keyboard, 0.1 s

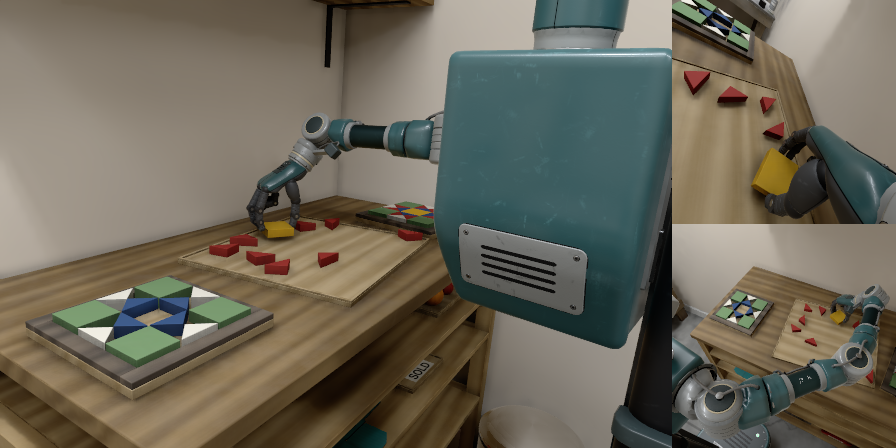R -116 289 1067, -1 100 -1, -90 -2 -44, 57, tips 15 9 125, 23 81 126, 6 81 125, -10 41 61, -21 40 56. Base. Camera 330, 1 26 97, 100 -5 0

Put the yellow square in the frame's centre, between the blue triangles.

> a2 r9 s8 j1 x15
